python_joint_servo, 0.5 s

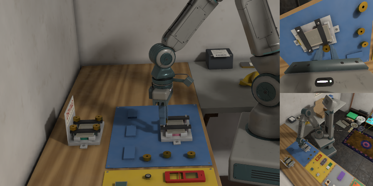R joints 21 15 47 128 -16 42 -147, 400 132 869, 0 0 -100, -8 100 0, 24. Torso joints 415. Camera 39 1336 1484, 32 -87 -38, -94 -33 -5
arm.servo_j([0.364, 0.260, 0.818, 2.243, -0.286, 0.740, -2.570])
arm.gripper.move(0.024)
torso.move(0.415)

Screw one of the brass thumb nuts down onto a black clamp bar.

arm.servo_j([0.355, 0.273, 0.809, 2.256, -0.302, 0.711, -2.555])
arm.gripper.move(0.015)
